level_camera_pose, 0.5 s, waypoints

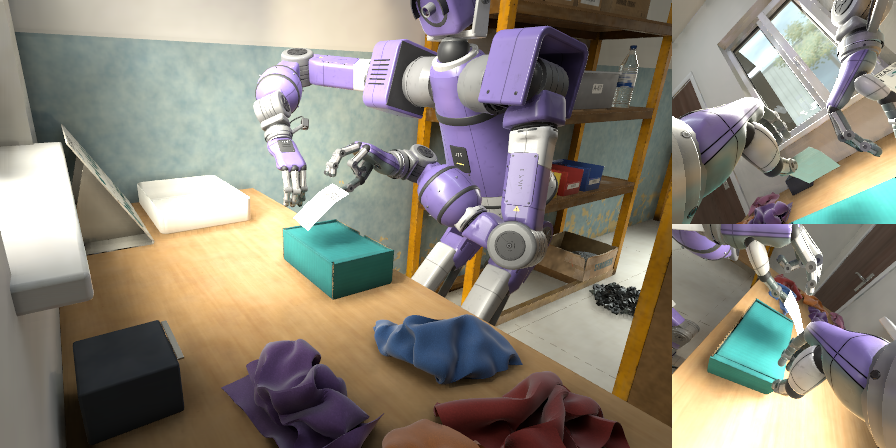R -91 272 958, 1 100 -1, 41 -1 -91, 23, tips 15 28 124, 21 65 125, 4 65 125, -12 66 122. L 7 206 872, -68 53 -50, 44 85 30, 34, tips 15 -22 125, 24 -71 125, 6 -71 125, -10 -40 66. Base. Camera 1155, 1 33 94, 100 -2 0
R477568490501600499541499409023t500500500i500500500m500500500r500500500 L502551468432553450544585530034t500500500i500500500m500500500r500500500 B500500500

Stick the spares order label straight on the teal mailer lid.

R477568489501600499541499409022t500500499i500499500r500499500 L502552468432553450544585530034
